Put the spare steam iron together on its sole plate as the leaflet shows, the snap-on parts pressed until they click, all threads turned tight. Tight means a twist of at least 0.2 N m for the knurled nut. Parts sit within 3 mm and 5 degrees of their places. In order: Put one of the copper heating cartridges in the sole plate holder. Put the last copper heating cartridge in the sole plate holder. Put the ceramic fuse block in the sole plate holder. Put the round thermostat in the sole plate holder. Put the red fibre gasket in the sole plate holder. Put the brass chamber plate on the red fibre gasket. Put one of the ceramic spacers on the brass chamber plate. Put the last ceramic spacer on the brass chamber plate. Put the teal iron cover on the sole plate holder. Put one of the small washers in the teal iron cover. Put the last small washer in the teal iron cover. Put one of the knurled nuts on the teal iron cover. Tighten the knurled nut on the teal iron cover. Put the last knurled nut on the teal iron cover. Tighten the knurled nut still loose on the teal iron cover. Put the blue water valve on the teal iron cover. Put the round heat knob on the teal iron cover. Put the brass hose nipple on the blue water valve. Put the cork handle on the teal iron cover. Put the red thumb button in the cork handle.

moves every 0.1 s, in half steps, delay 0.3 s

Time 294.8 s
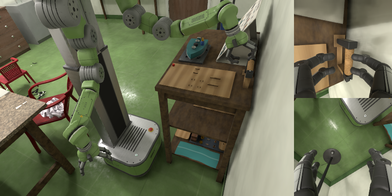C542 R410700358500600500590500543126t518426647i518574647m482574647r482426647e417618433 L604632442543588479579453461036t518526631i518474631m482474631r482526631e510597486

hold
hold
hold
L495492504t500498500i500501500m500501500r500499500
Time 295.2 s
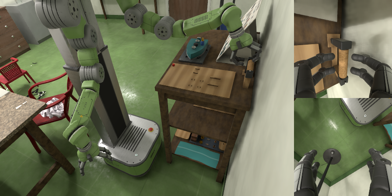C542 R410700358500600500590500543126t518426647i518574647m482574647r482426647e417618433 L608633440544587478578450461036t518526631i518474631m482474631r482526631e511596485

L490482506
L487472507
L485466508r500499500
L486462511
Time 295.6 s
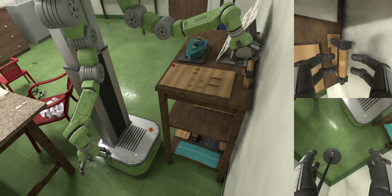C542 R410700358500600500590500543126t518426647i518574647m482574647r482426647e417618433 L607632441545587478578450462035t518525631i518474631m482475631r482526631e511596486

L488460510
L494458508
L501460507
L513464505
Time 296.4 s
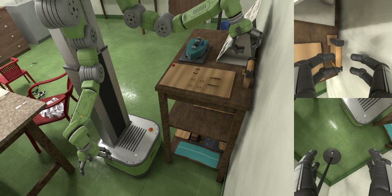C542 R410700358500600500590500543126t518426647i518574647m482574647r482426647e417618433 L606617443545587478578450462033t518524631i518475631m482475631r482525631e512592486

L514532494
L503536495
L494538495
L486538497
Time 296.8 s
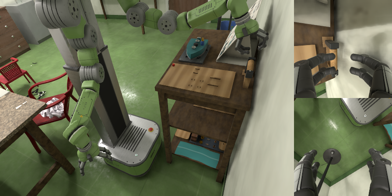C542 R410700358500600500590500543126t518426647i518574647m482574647r482426647e417618433 L612620442544587478578451461033t518524631i518475631m482475631r482525631e516589485

L483536498
L483534498
L488536496
L500534496
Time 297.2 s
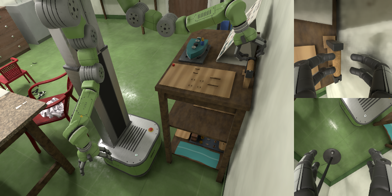C542 R410700358500600500590500543126t518426647i518574647m482574647r482426647e417618433 L611628441544587478578450461033t518524631i518475631m482475631r482525631e515592485

L510534494
L512524495
L509516496
L503508499
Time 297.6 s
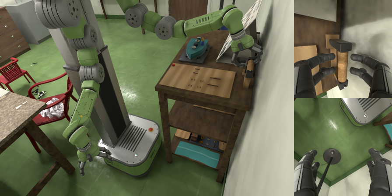C542 R410700358500600500590500543126t518426647i518574647m482574647r482426647e417618433 L610637439544587478578450461033t518524631i518475631m482475631r482525631e513596485

hold
hold
hold
hold
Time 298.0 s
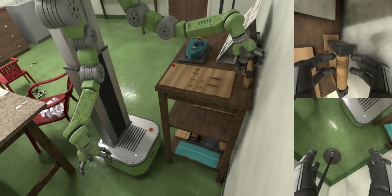C542 R410700358500600500590500543126t518426647i518574647m482574647r482426647e417618433 L612639439544587478578450462033t518524631i518475631m482475631r482525631e514595484

hold
L500496500
hold
L497498501
Lt500501500
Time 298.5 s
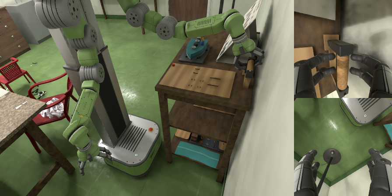C542 R410700358500600500590500543126t518426647i518574647m482574647r482426647e417618433 L612639439545587478578450462033t518524631i518475631m482475631r482525631e514595484

Lt500498500i500503500m500503500r500497500
Lt500496500i500505500m500505500r500495500
Li500505500m500505500r500495500
Lt500497500i500505500m500505500r500495500
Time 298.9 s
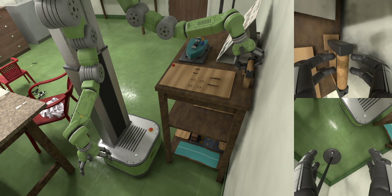C542 R410700358500600500590500543126t518426647i518574647m482574647r482426647e417618433 L612639439545587478578450462033t518524631i518475631m482475631r482525631e514595484

Lt500502500i500501500m500501500r500499500
Lt500496497i500510495m500510495r500491495
Lt500489493i500519489m500519489r500481489
Lt500484491i500524484m500525484r500475484
Lt500486492i500522486m500523486r500476486
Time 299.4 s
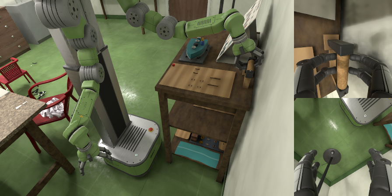C542 R410700358500600500590500543126t518426647i518574647m482574647r482426647e417618433 L612639439545587478578450462026t518521631i518479631m482479631r482520631e514595484

Li500522487r500477487
Lt501487493
hold
hold
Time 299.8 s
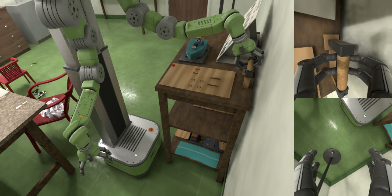C542 R410700358500600500590500543126t518426647i518574647m482574647r482426647e417618433 L612639439545587478578450462021t517519629i518482629m482481629r482518629e514595484

L499480502
L495462504
L476450519
L454452537
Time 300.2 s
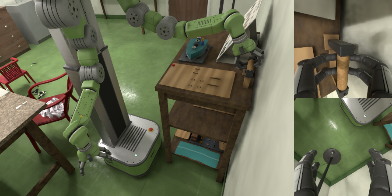C542 R410700358500600500590500543126t518426647i518574647m482574647r482426647e417618433 L612639439545587478578450462021t519519629i518482629m482481629r482518629e514595484

L436456555
L429462567
L429468571
L431472572
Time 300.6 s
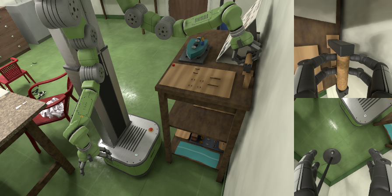C542 R411700358500600500590500544126t518426647i518574647m482574647r482426647e417618433 L607630442545586477577450462021t519519629i518482629m482481629r482518629e511596487

L434472576
L436472580
L440472581
L441472584501498503500
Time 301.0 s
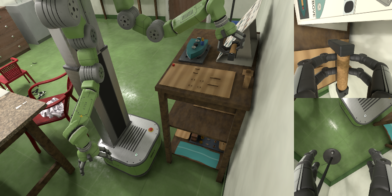C542 R410700358500600500590500543126t518426647i518574647m482574647r482426647e417618433 L592623456546586477577449462021t519519629i518482629m482481629r482518629e499602495

L443472588
L449474589
L455476591
L457478595
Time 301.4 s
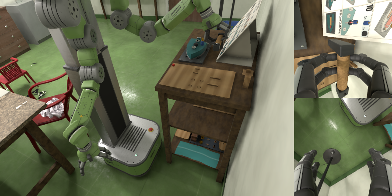C542 R410700358500600500590500543126t518426647i518574647m482574647r482426647e417618433 L580617473545586477577449462021t519519629i518482629m482481629r482518629e488605502

L463482598
L468486601
L476494603
Re500502500 L483506602e486482518
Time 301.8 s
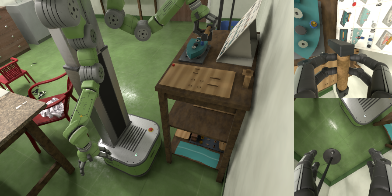C542 R410700358500600500590500543126t518426647i518574647m482574647r482426647e417618433 L570612492545586477578449462021t519519629i518482629m482481629r482518629e480604508

L493528591e489494517
L500546574502498501500e492508512
L501550546
L501540521500498500500
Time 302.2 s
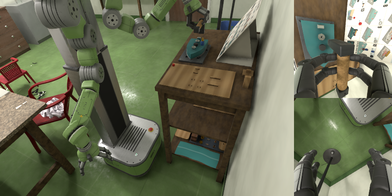C542 R410700358500600500590500543126t518426647i518574647m482574647r482426647e417618433 L565611513545586477578450462021t519519629i518482629m482481629r482518629e476602513

L498522504
L497506501
hold
hold
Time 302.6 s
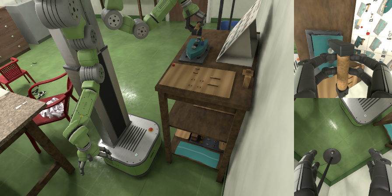C542 R410700358500600500590500544126t518426647i518574647m482574647r482426647e417619433 L565620524545587477578450463021t519519629i518482629m482481629r482518629e475604514

L498500499
L500502500500502500500
L500504500
L499506502
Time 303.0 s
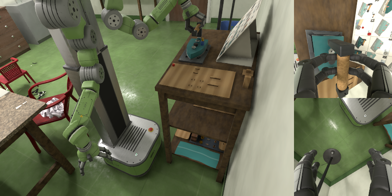C542 R410700358500600500590500543126t518426647i518574647m482574647r482426647e417619433 L565621524545587478578450463021t519519629i518482629m482481629r482518629e474604514

L497508501
L497510501
L498510499
L498510499
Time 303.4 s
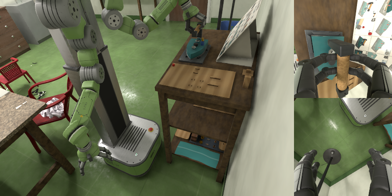C542 R410700358500600500590500543126t518426647i518574647m482574647r482426647e417619433 L565622524545587477578450462021t519519629i518482629m482481629r482518629e474605514

L498510499
L497510501
L497510501
L497510501
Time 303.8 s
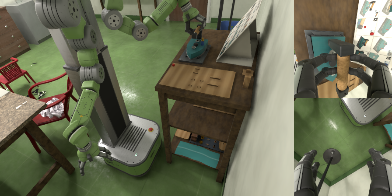C542 R410700358500600500590500543126t518426647i518574647m482574647r482426647e417619433 L565625524545587478578450462021t519519629i518482629m482481629r482518629e473606514

L498508499
hold
hold
Lt500486493i501523487m501524486r501476486
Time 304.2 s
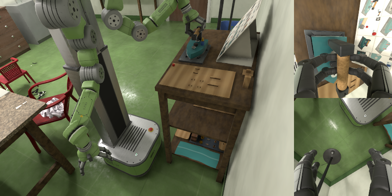C542 R410700358500600500590500543126t518426647i518574647m482574647r482426647e417619433 L565627524545587477578450462021t519519629i518482629m482481629r482518629e473607513

Lt500486492i501524486m501525485r501475485
Li501524486m501525485r501475485
Lt499485492i501524486m501525485r501475485
L497502501i501524486m501525485r501475485
L497506501
L498510499
L498516499
L498520499
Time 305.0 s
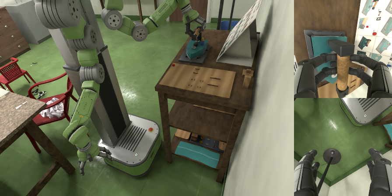C542 R410700358500600500590500543126t518426647i518574647m482574647r482426647e417619433 L565628524545587477578450462021t518519629i518482629m482482629r482519629e473607513

L500524500
L500528500
hold
L499522502
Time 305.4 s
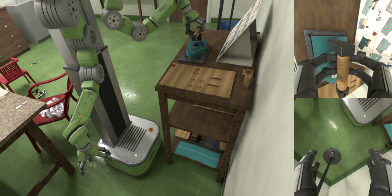C542 R410700358500600500590500543126t518426647i518574647m482574647r482426647e417619433 L565628524545586478578450462021t518520629i518483629m482482629r482519629e472607513

L499510502
L500498500
L500492500
L498490499i500524485
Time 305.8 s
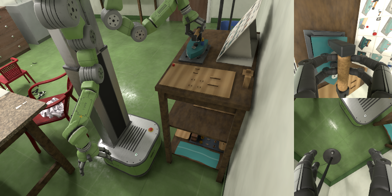C542 R410700358500600500590500543126t518426647i518574647m482574647r482426647e417619433 L565628524546586478577449462021t518520628i518483628m482483628r482520629e472607513

L498490499
hold
hold
L498496499t501492496i500514493m500514493r500486493
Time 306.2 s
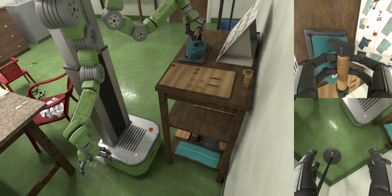C542 R411700358500600500590500544126t518426647i518574647m482574647r482426647e417619433 L565628524544587477578450463021t518520629i518483629m482482629r482519629e472607513

L498498499t500501500i500501500m500501500r500499500
L497498501i500500501m500500501r500501500
L496496500t500501500i500500499m500499500
L493490501t500502499i500499499r500501499
L489482503m500499499
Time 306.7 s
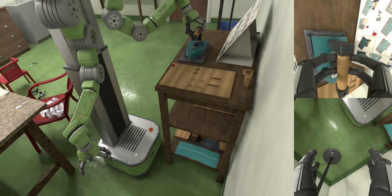C542 R410700358500600500590500544126t518426647i518574647m482574647r482426647e417619433 L565628524545587477578450463024t518521630i518481630m482480630r482520630e473607513

L487478507
L487478507t500500501i500498500m500498499r500501500
L491486504i500497501m500498500r500502501
Lm500498501
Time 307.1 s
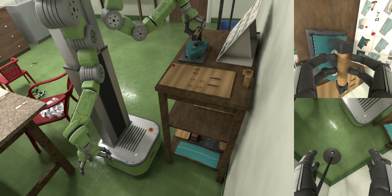C542 R410700358500600500590500543126t518426647i518574647m482574647r482426647e417619433 L564625525545587477578450463027t518523629i518480629m482479630r482521629e472606513

Lt501500501
hold
hold
hold
hold
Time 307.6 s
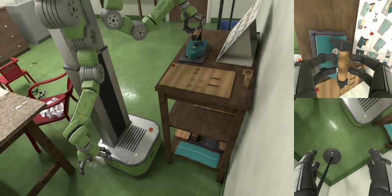C542 R410700358500600500590500543126t518426647i518574647m482574647r482426647e417619433 L562623526545587477578450462030t518523630i518477630m482477630r482523630e472605513

L497500501
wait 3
L494482503499494502500t500495500i500505500m500505500r500496500
L488462505500484504500
L497450501497464510500r500496500
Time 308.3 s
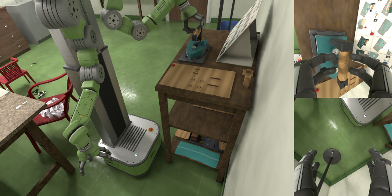C542 R410700358500600500590500543126t518426647i518574647m482574647r482426647e417619433 L562623526545587477578450462030t519523631i518477630m482477630r482523630e472605513

L510448489494444515500t500497498i500506497m500506497r500494498
L514464469491432518500t500501500i500501500m500501500r500499500
L507488447488428519500t500498499i500506498m500507498r500494498
L490508436487428516500t500492496i500514493m500514493r500486493
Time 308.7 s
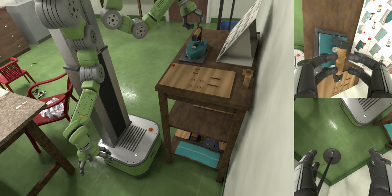C542 R410700358500600500590500543126t518426647i518574647m482574647r482426647e417619433 L562615526544589485586454479021t519518630i518482630m482482630r482519630e473603514

L471520433484428514500t500500501i500498501m500498501r500501501
L453528435481428510500r500506503
L443530437479428510500e457516487
L436534440478428507500e447514493
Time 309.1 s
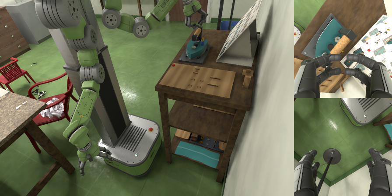C542 R411700358500600500590500543126t518426647i518574647m482574647r482426647e417619433 L561615514536593499587467537006t519513628i518492626m482492626r482509626e476601510

Re499494497 L433538443478428504500e442520499
Re497492496 L430542448477428501500e441530505
L499500502500500500500
hold
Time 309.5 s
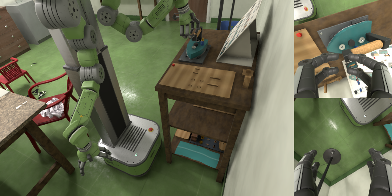C542 R410700358500600500590500543126t518426647i518574647m482574647r482426647e417619433 L549621502532595503561477576019t519518631i518483630m482483630r482518630e468604508

L519488515
hold
hold
L498498499
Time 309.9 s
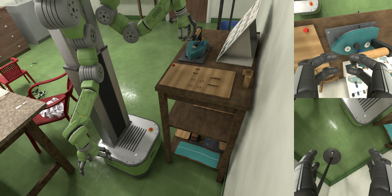C542 R410700358500600500590500543126t518426647i518574647m482574647r482426647e417618433 L548622501532595503556479580019t519518631i518482630m482482630r482518630e465605508

L498500487498496499500
L499504472497490501500
L498508456496480500500
L495512444494474499500
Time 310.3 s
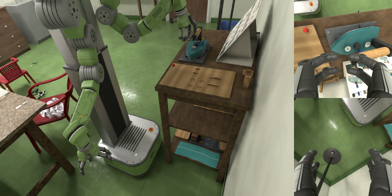C542 R410700358500600500590500543126t518426647i518574647m482574647r482426647e417618433 L548622500532595503556479580019t519518631i518482630m482482630r482518630e465605508

L490516441491470500500e503506495
L486520445491470500500
L480524456490470497500
L478524464490468497500
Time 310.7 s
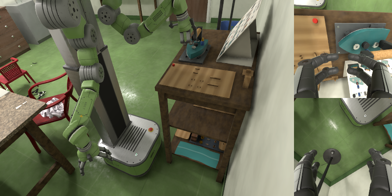C542 R410700358500600500590500543126t518426647i518574647m482574647r482426647e417618433 L547624490531595505542482589019t519518631i518482630m482482630r482518630e466607507

L475526474490468497500
L472528481492470498500
L467532490493470496500
L466532496493468496500
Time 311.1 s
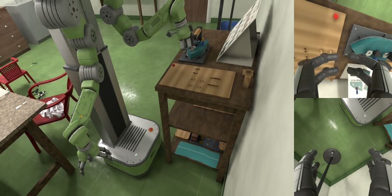C542 R410700358500600500590500543126t518426647i518574647m482574647r482426647e417618432 L543629481531595506520487597019t519518631i518482630m482482630r482518630e465610506

L464530504493468496500
L463530510493470496500
L463528515493470496500
L463526519494468495500
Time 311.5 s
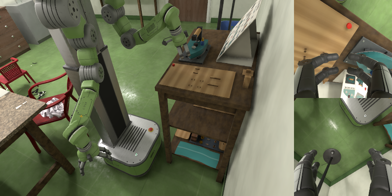C542 R410700358500600500590500543126t518426647i518574647m482574647r482426647e417618432 L537636479533594509497492600019t519518631i518482630m482482630r482518630e461614509

L465524525494470495500
L468522526496472495500
L475514523497478496500
L483508516499486497500
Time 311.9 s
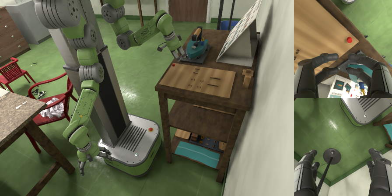C542 R410700358500600500590500543126t518426647i518574647m482574647r482426647e417618432 L529641482534593512474497596019t519518631i518482630m482482630r482518630e453618514

L491504509
L496502503500498500500
L500500500
hold
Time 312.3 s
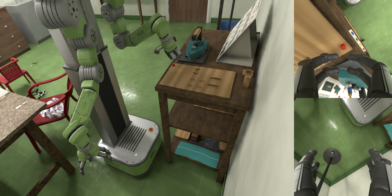C542 R410700358500600500590500543126t518426647i518574647m482574647r482426647e417618432 L524644486535593515461500592019t519518631i518482630m482482630r482518630e447619519

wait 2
L500504500
L500510500
L502518501
L502524501
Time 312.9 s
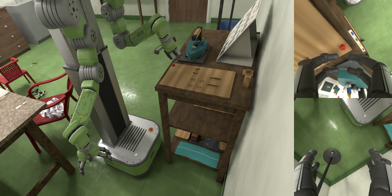C542 R410700358500600500590500543126t518426647i518574647m482574647r482426647e417618432 L524644486534593515460500592019t519518631i518482630m482482630r482518630e447619519

L502526501
L502526501
L500522500
L500516500
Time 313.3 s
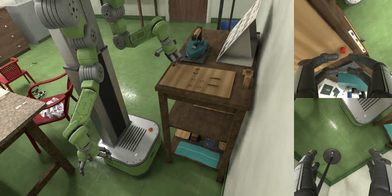C542 R410700358500600500590500543126t518426647i518574647m482574647r482426647e417618432 L524649486534593515460500592019t519518631i518482630m482482630r482518630e446619520

hold
hold
hold
L499500502t500493500i500504501m500505501r500495501
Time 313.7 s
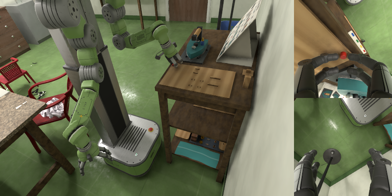C542 R410700358500600500590500543126t518426647i518574647m482574647r482426647e417618432 L525653486534593515460500592019t519518631i518482630m482482630r482518630e445620520

hold
Li500505500m500505500r500495500
Lt500501499i500500499m500506499r500494499
Lt500502499i500500499m500506499r500494499
Lm500505500r500495500
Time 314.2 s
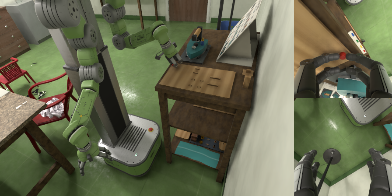C542 R410700358500600500590500543126t518426647i518574647m482574647r482426647e417618432 L525653486534593515460500592012t519512631i518485631m482486631r482514631e445620520

Lm500505500r500495500
Lm500502500r500498500
Lt500496498i500506497m500504497r500496497
Lt500493497i500511495m500509494r500492494
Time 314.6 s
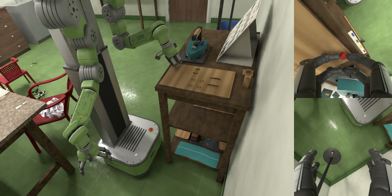C542 R410700358500600500590500543126t518426647i518574647m482574647r482426647e417618432 L525653486534593515460500592014t519514630i518485631m482492631r482508631e445620520

Lt500491495i500513493m500512492r500489492
Lt500492496i500511494
Li500512494r500489494
hold
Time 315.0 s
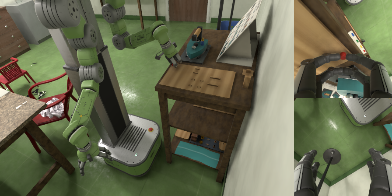C542 R410700358500600500590500543126t518426647i518574647m482574647r482426647e417618432 L525653486534593515460500592010t519512630i518487630m482494629r482506629e445620520

hold
L504486497
L513472493500498500500
L532458485500496500500
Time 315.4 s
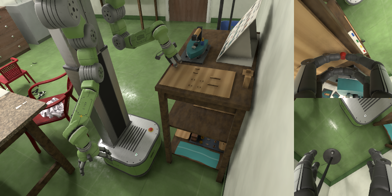C542 R410700358500600500590500543126t518426647i518574647m482574647r482426647e417618432 L525653486534593515460500592009t519512630i518487630m482494629r482506629e445620520

L553448480500494500500
L564436486500494500500
L566426498500494500500
L563422513500494500500
